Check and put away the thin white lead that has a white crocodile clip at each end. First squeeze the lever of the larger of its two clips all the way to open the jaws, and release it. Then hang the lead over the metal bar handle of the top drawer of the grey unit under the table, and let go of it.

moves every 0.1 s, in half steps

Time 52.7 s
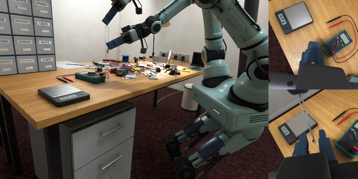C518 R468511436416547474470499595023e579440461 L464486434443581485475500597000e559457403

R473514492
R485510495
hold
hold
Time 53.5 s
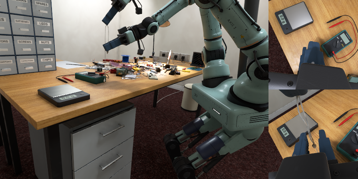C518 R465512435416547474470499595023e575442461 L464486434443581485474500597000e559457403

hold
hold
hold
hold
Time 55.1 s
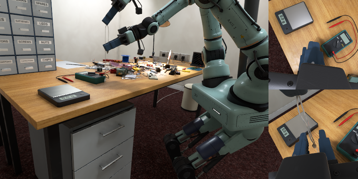C518 R465512435416547474470499595023e575442461 L464486434443581485474500597000e559457403

hold
hold
hold
hold
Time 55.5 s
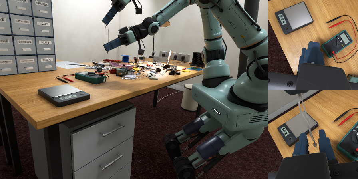C518 R466512434416547474470499595023e576442460 L464486434443581485474500597000e559457403

R500500500500500500477
hold
hold
hold
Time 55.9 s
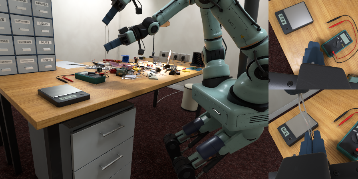C518 R466512434416547474470499595005e576442460 L464486434443581485474500597000e559457403

hold
hold
hold
hold
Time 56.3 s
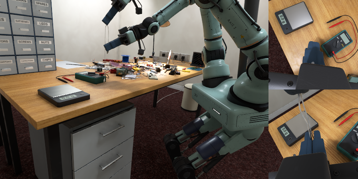C518 R466512434416547474470499595005e576442460 L464486434443581485474500597000e559457403

hold
hold
R500500500500500500521
hold
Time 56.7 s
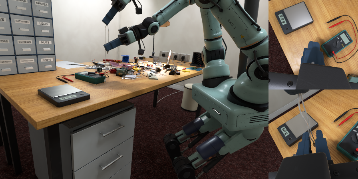C518 R466512434416547474470499595026e576442460 L464486434443581485474500597000e559457403

hold
hold
R513492506500500500504
R533480518
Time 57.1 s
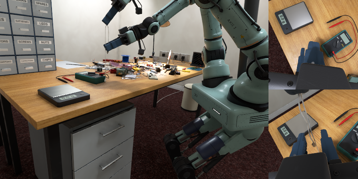C518 R466512435416547474470499595030e576442461 L464486434443581485474500597000e559457403

R543476522
R533482518 Le490506493
Le486512487
L498500499e482518482
